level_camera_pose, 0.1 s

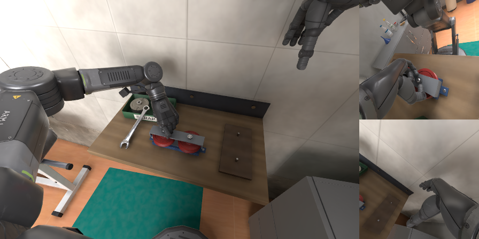R 248 151 341, 0 100 0, 24 0 97, 96, tips 15 -12 123, 21 106 124, 4 106 125, -13 107 122, -28 104 102. L -69 475 376, 0 100 0, -49 0 87, 15, tips 17 -26 107, 17 -68 108, 6 -44 73, -10 -40 63, -21 -39 58. Base. Head 14 46. Camera 1415, -1 73 68, 100 2 0
R562538335500600500524500597096t500500500i500500500m500500500r500500500l500500500 L483619344500600500451500587015t500500500i500500500m500500500r500500500l500500500 B500500500 E500500

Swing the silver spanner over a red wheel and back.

L483618344500600500451500587016r500500502
